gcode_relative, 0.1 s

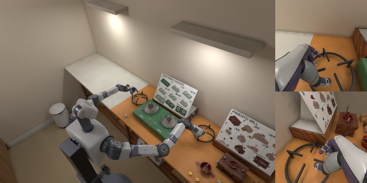R 741 -543 958, 57 -8 -82, -14 -99 0, 16, tips 15 24 124, 15 68 126, 7 43 74, -10 40 66, -22 40 59. L 807 261 954, 16 -56 -81, -96 -28 0, 47, tips 15 -4 124, 15 -89 125, 6 -44 74, -10 -41 66, -21 -39 60. Base. Camera -265 -845 2323, 53 53 -66, 63 -77 -11

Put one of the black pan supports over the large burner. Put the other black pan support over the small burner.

T1 G91 G1 X2.7 Y-1.0 Z-0.9 A0.0 B0.0 C0.0 S15.1
T1 M100 (thumb) 0.0 -2.2 0.5
T1 M100 (index) -0.8 3.3 0.4
T1 M100 (middle) 0.0 -0.2 1.3
T1 M100 (ring) 0.0 0.1 0.9
T2 G91 G1 X0.0 Y0.0 Z0.0 A0.0 B0.0 C0.0 S47.2
